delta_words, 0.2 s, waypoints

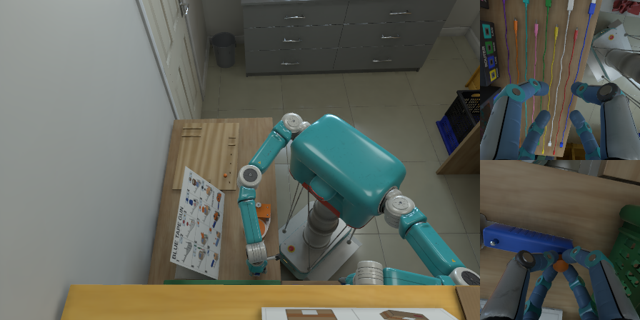R -2 1415 382, 0 100 0, -59 0 -81, 12, tips 0 -12 123, 13 0 122, 0 14 123, -12 0 123. L 317 1180 234, 0 100 0, -79 0 61, 40, tips 0 27 123, 27 0 123, 0 -27 123, -27 0 123. Camera 1476, -4 83 55, 100 5 0

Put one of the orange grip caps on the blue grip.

R right 0 tipaway 0 close 12t500510494i486501493m500483490r516501490 L right 0t500500500i500500500m500501499r501500500
